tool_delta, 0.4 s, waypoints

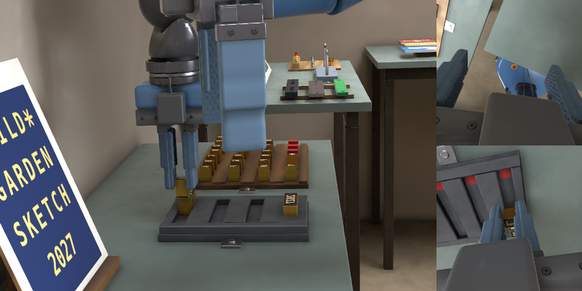R -58 239 888, 0 100 0, -99 0 12, 16. L 5 97 521, 0 100 0, -14 0 99, 94. Base. Camera 1125, -1 22 98, 100 5 0

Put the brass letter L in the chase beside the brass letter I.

R499500504500500500484 L500500500 B500500500
